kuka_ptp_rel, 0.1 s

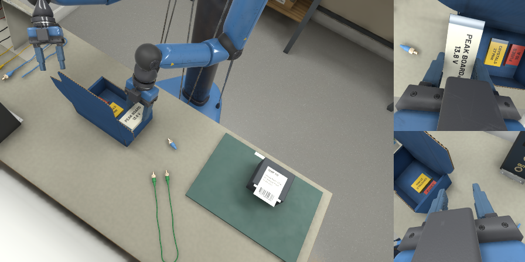R joints 19 3 102 48 -84 -65, 543 -201 970, 49 61 -62, 77 -64 -1, 50. L joints -20 -2 114 -8 -97 24, 461 109 934, 30 4 -95, 10 -99 -1, 55. Torso joints 757. Base. Camera 758 468 1754, -41 -18 -89, -62 77 13

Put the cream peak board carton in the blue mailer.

R: PTP_REL {A1 -0.08, A2 -0.08, A3 0.16, A4 -0.06, A5 0.02, A6 0.08}
L: PTP_REL {A1 -0.87, A2 0.31, A3 -0.44, A4 -0.21, A5 0.04, A6 0.84}
L: GRIP(47.5)
